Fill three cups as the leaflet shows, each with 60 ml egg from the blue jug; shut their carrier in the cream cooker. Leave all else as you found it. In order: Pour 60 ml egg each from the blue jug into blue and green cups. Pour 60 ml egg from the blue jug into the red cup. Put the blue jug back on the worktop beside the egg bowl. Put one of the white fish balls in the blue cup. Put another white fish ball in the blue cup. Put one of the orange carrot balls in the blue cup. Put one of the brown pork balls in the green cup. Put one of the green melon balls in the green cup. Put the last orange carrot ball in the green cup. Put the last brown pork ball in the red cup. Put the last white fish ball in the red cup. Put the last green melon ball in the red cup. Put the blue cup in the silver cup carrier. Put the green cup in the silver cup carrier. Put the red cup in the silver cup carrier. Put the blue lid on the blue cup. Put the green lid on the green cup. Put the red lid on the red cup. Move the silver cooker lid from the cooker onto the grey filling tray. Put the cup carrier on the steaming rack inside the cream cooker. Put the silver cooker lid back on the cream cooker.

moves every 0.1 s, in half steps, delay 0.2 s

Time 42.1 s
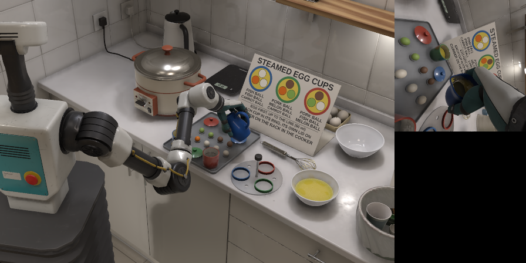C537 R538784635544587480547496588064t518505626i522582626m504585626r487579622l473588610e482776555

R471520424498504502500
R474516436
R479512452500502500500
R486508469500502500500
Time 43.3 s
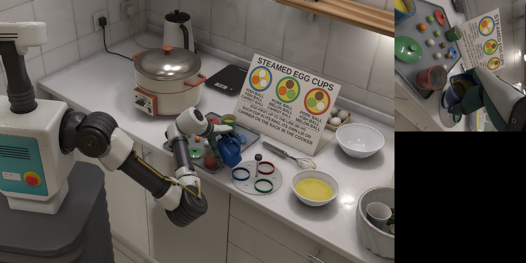C537 R529792610543588479550496586064t518505626i522582626m504585626r487579622l473588610e494770522

hold
hold
hold
hold
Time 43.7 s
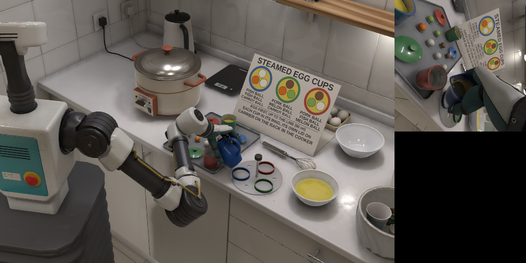C537 R529792610543588479550496586064t518505626i522582626m504585626r487579622l473588610e494770522

hold
hold
hold
R496502504498500496500
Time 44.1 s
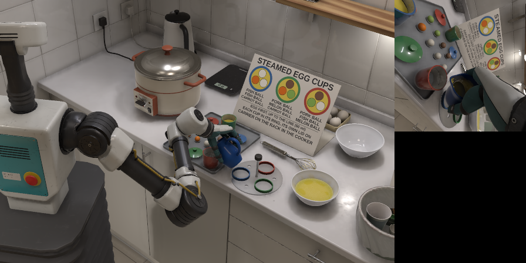C537 R529792610543588479550496586064t518505626i522582626m504585626r487579622l473588610e494770522

R496510506495502492500
R496506506489502481500
R494496504484500471500
R492488503480498467500
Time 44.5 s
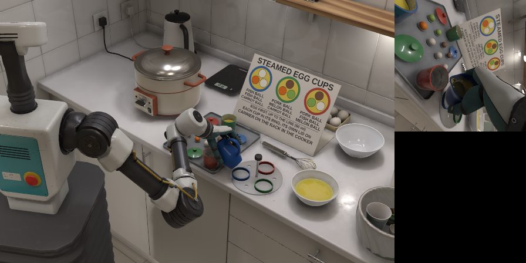C537 R529793610545586477551497586064t518505626i522582626m504585626r487579622l473588610e489775524

R494486502480500469500
R496488502488500477500
R496492500493500487500
hold
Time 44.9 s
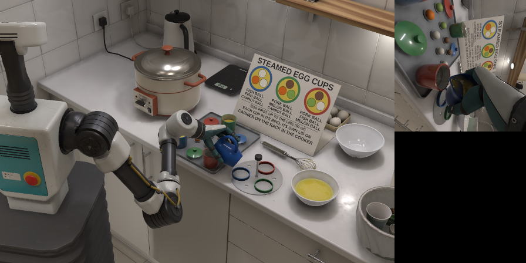C537 R529792610562571467550497587064t518505626i522582626m504585626r487579622l473588610e475786533

R498494500498500496500
R498494502498500496500
R496494502498500496500
R496492500498500496500
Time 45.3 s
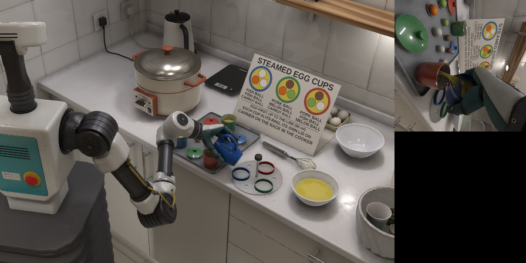C537 R529791610567566465550496587064t518505626i522582626m504585626r487579622l473588610e472787534

R496492500498500496500
R496494502498500496500
R496494502498500496500
R496494500496500496500
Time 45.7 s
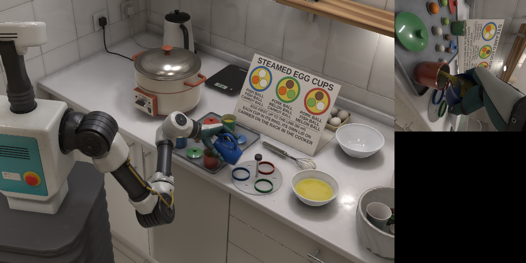C537 R529791610568563464550496587064t518505626i522582626m504585626r487579622l473588610e470788535

R496494500
R496494500498500496500
R496494500498500496500
R496496500498500496500
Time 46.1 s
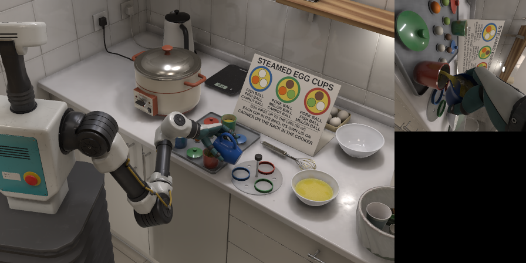C537 R529790611570561463549497587064t518505626i522582626m504585626r487579622l473588610e469788536

R496494500498500496500
R496494500496500496500
hold
R496494502498500498500
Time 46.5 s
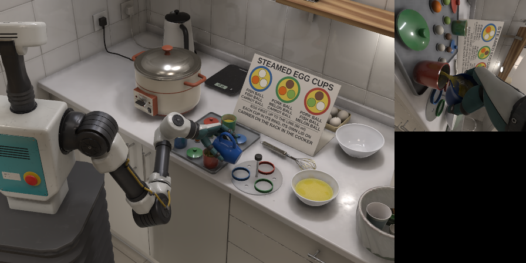C537 R529790611572558462549496587064t518505626i522582626m504585626r487579622l473588610e468789536

R496492502498500496500
R496492500498500496500
R496494500498500496500
hold
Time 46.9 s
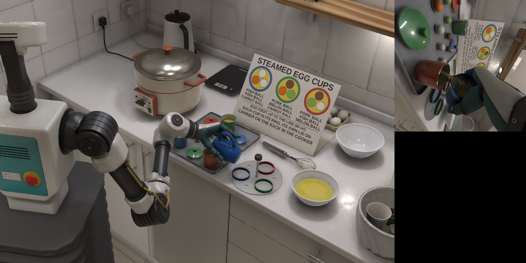C537 R529789611573556461549497587064t518505626i522582626m504585626r487579622l473588610e466789537

R496496500498500496500
R498494500
R496494500498500498500
R496494500498500496500
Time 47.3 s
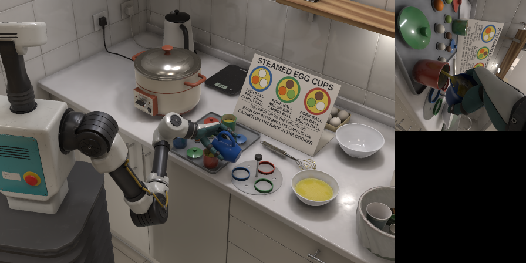C537 R529789611574554460549496587064t518505626i522582626m504585626r487579622l473588610e465790537

R498496500498500498500
R500500498505500510500
R502504496514500523500
R504508496518500531500
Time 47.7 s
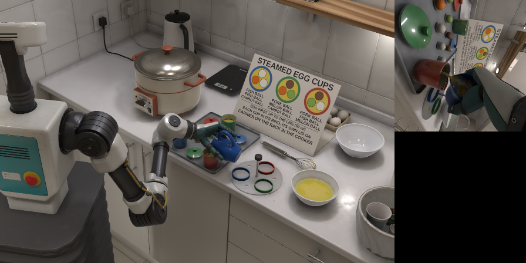C537 R529789611575552460549497587064t518505626i522582626m504585626r487579622l473588610e465790537

R504508496518500529500
R500502498513500519500
hold
hold
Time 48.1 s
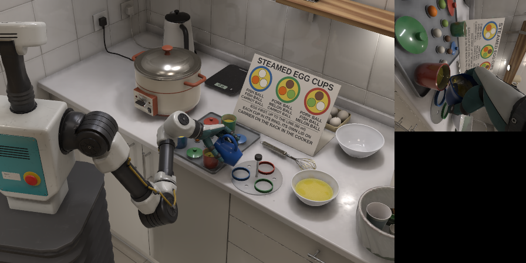C537 R530792610563570467550496587064t518505626i522582626m504585626r487579622l473588610e474786533

hold
hold
hold
hold
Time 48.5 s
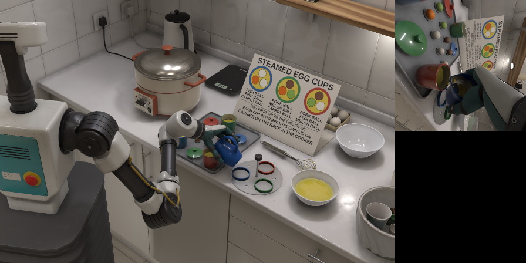C537 R529792610561573468550496587064t518505626i522582626m504585626r487579622l473588610e476785532

hold
hold
hold
hold
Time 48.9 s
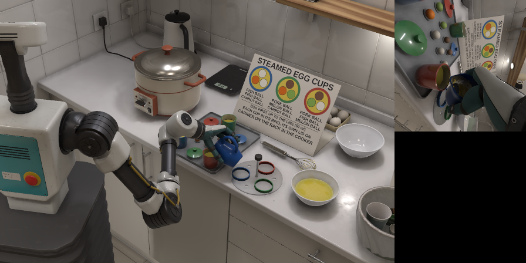C537 R529792610561573468550496587064t518505626i522582626m504585626r487579622l473588610e476785532

hold
hold
R498486500504500506500
R498476500507500513500
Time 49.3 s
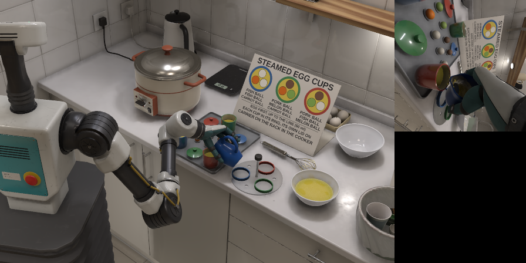C537 R529792610561573468550496587064t518505626i522582626m504585626r487579622l473588610e476785532

R500466500511500517500
R502460502513500521500
R511452513514502525500
R524446528514506525500
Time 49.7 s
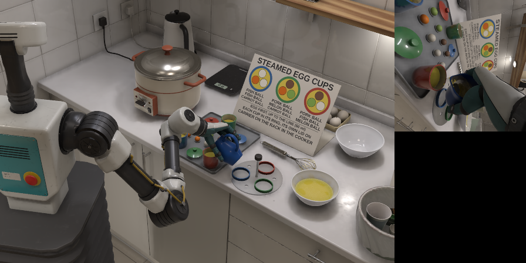C537 R529789611555579472550496586064t518505626i522582626m504585626r487579622l473588610e482781530

R541440545516510525500
R552434556516510525500
R552434556516510523500
R547440549515510519500
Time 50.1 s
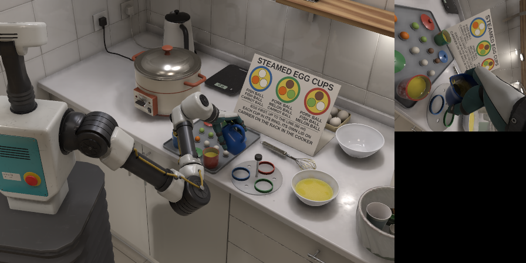C537 R534780616538590479554497584064t518505626i522582626m504585626r487579622l473588610e497767532

R536454537511508515500
R522468524507504511500
R511480511
R502490502
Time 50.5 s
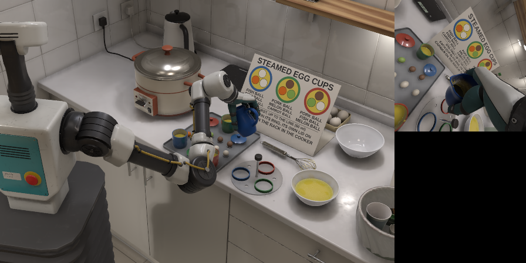C537 R544769627522597486560498580064t518505626i522582626m504585626r487579622l473588610e501761546

hold
hold
hold
R496494500
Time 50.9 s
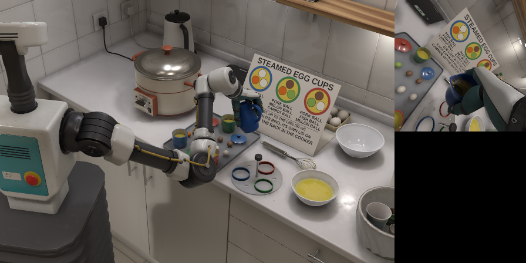C537 R546767629520597487561498579064t518505626i522582626m504585626r487579622l473588610e501760549

hold
B501498498
B505490492
B510477483
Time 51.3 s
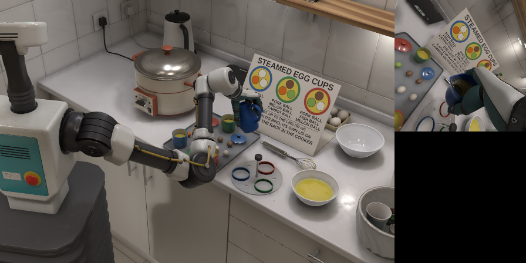C537 R546767629520597488561498579064t518505626i522582626m504585626r487579622l473588610e501760549

B515464473
B519455466
B522448460
B524444457
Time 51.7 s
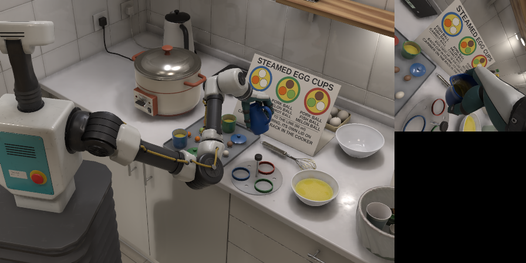C537 R558766623520597487565497576064t518505626i522582626m504585626r487579622l473588610e511759545

B523444457
B522447460
B519454465
B516462471
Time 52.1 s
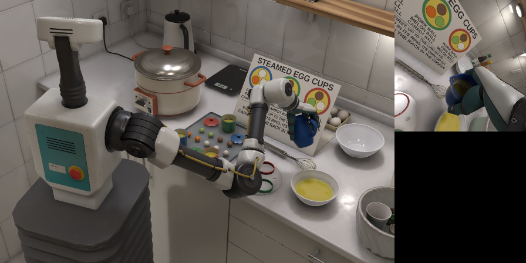C537 R596768606517597484574498567064t518505626i522582626m504585626r487579622l473588610e536760535

B511474480
B506487489
hold
hold
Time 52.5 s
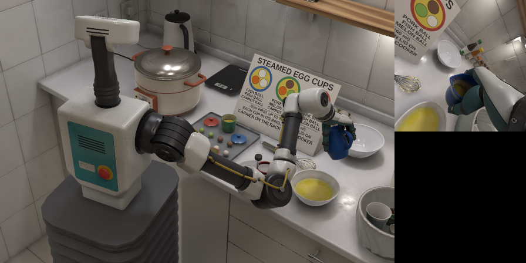C537 R619767591516597483579498561064t518505626i522582626m504585626r487579622l473588610e553760526

hold
hold
hold
hold
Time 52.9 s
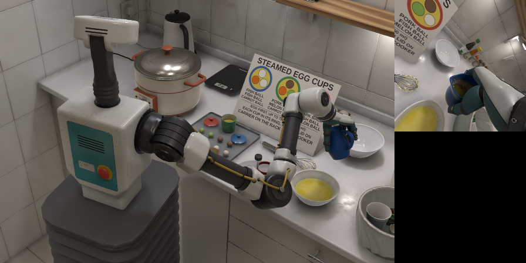C537 R618766591517597483580497560064t518505626i522582626m504585626r487579622l473588610e554760525

hold
hold
hold
hold
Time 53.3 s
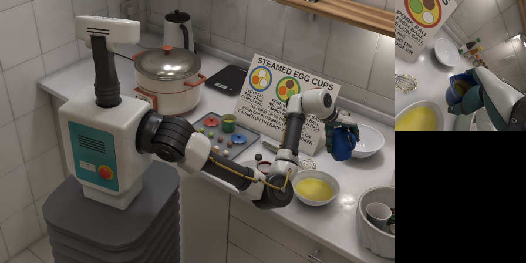C537 R619767590516597483580498560064t518505626i522582626m504585626r487579622l473588610e554760525

R504504498504498504500
R512514497509496509500
R518524495515492515500
R522534496521490519500
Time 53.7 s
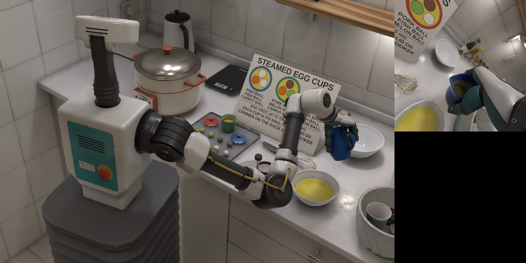C537 R619768591515598484579498561064t518505626i522582626m504585626r487579622l473588610e554759525

R526538496524488524500
R528542496524488524500
R528542496524488524500
R530544496526490524500
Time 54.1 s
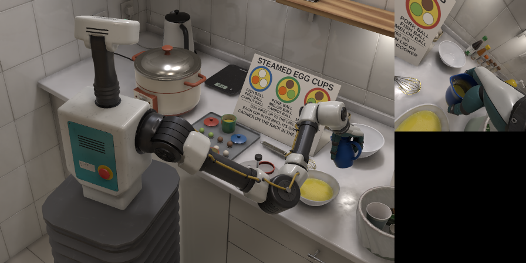C537 R624776591501600498575501566064t518505626i522582626m504585626r487579622l473588610e558753515

R530540496526490524500
R526540496523490522500
R520538497517492515500
R512540497513494511500
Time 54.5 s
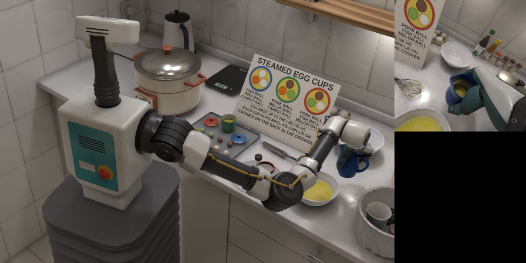C537 R630786591482597515569501572064t518505626i522582626m504585626r487579622l473588610e559750516

R504538498510496507500
R498530500
R496514498500500500500t501539494m500487497
R496500498
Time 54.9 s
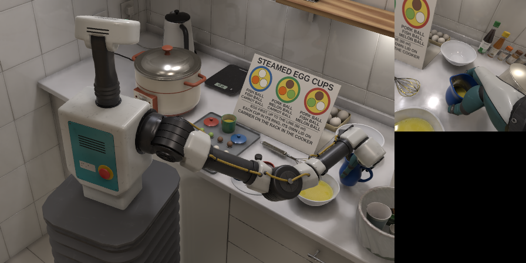C537 R634796591472593524565500576064t518505626i522582626m504585626r487579622l473588610e559751525

hold
hold
hold
hold
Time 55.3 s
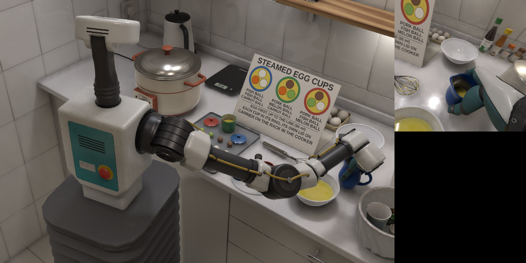C537 R634798591472593524565500576064t518505626i522582626m504584626r487579622l473588610e559751526

R494492496
hold
hold
hold
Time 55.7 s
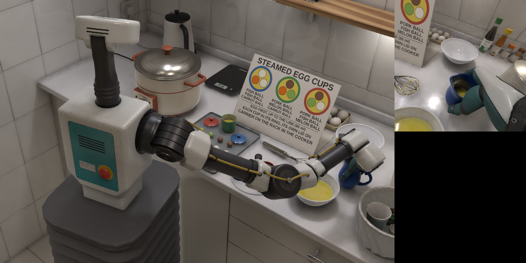C537 R634798591472593524565500576064t518505626i522582626m504584626r487579622l473588610e559751526

hold
R494496500
R494500500
R494502500
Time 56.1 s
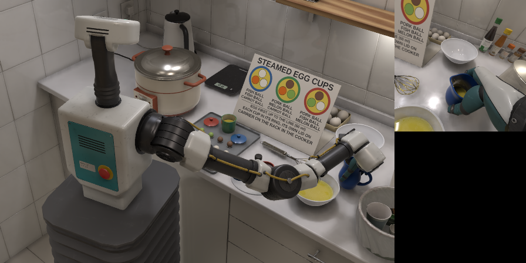C537 R634798590472593524565500576064t518505626i522582626m504584626r487579622l473588610e559751526

R496502500
R496502500
R496502500500500500500
R494502498
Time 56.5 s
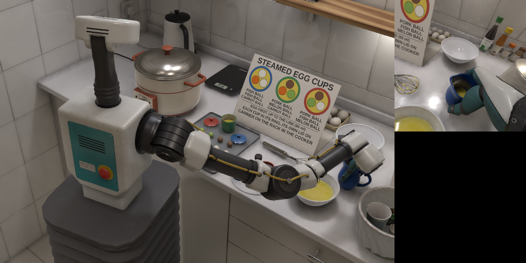C537 R634800591472593524565500576064t518505626i522582626m504584626r487579622l473588610e559752526

R496494498
R496494498
hold
hold
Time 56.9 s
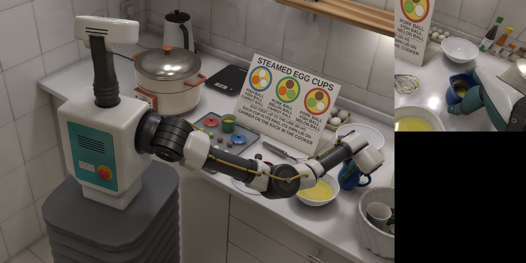C537 R634800591472593524565500576064t518504626i522581626m504584626r487579621l473588610e559751527

hold
hold
Rt499524499i499486499m500492499r500497500
Rt500504500i500498500m500499500r500499500
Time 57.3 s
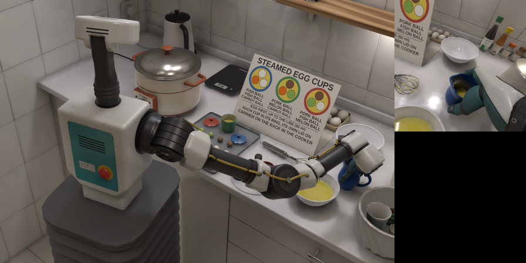C537 R634800591471593524565500576064t518504626i522581626m504584626r487579621l473588610e559751527

Rt500498500i500502500m500502500r500502500l500502499
Rt500497501i500504500m500504500r500504500l500504499
Rt500492500i500511500m500511500r500510500l500508497
Rt498488498i500517500m500515500r500521500l500510496
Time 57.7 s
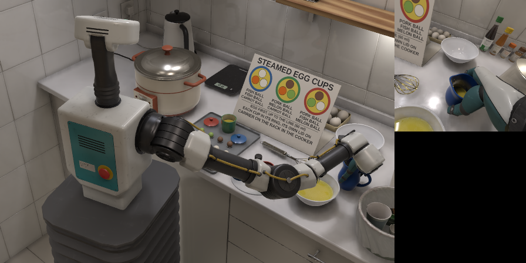C537 R634800591472593524565500576067t518502626i522583626m504586626r487580622l473588610e559751527

Rt497487496i499515499l499510496
Rt497490496i499512497
R496490498t497497499r501501500
R500470494t499510503i500498501m500498500r501496500l500499501
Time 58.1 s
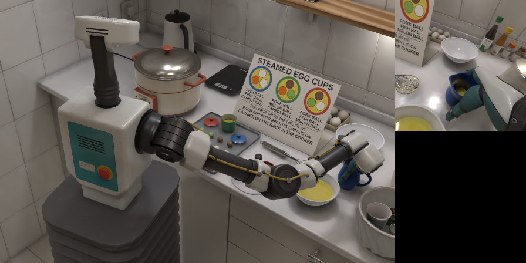C537 R634800591472593524565500576096t517489624i521602625m504600626r487599622l473596607e559751527

R507444490t500507503i500497501m500500499r500501500l500501499
R511420487r500502500l500502499
R511410485m500501500
R511408483
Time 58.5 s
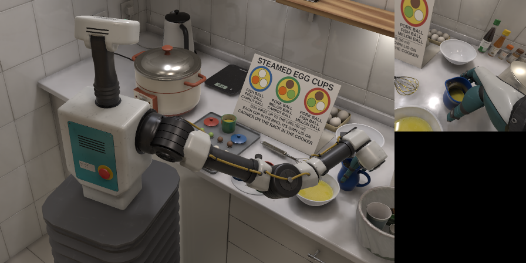C537 R635794590472593524565500576094t514492624i521601626m504600625r488599622l472598605e560749526

R509418485
R507436488
R505456492
R498478496
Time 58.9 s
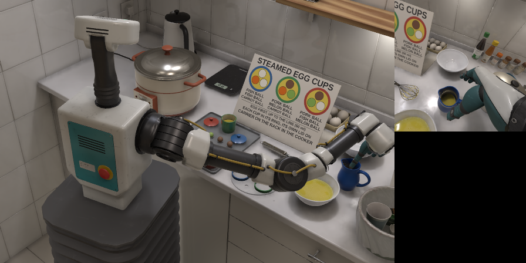C537 R638777587472593524565500576094t515492624i521601626m504602625r488602622l472601604e563742525

hold
hold
hold
hold
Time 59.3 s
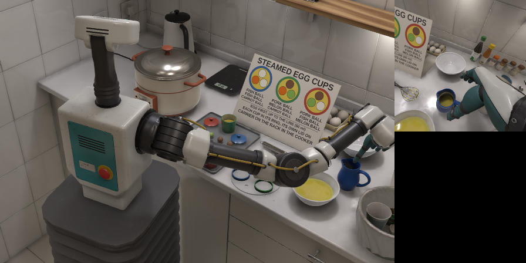C537 R639771586471593524565500576094t515492624i521601626m504602625r488602622l472601604e564740526

hold
hold
R494498502
hold
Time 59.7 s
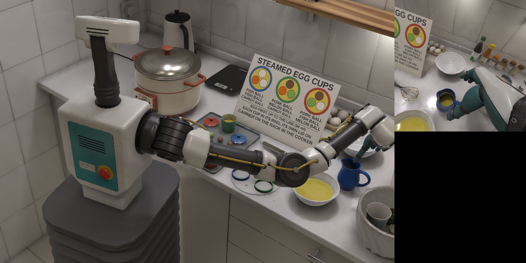C537 R639771586471593524565500576094t515492624i521601626m504602625r488602622l472601604e564740526

hold
hold
hold
Rt500499500i501502499m501500500r500495500l500499500
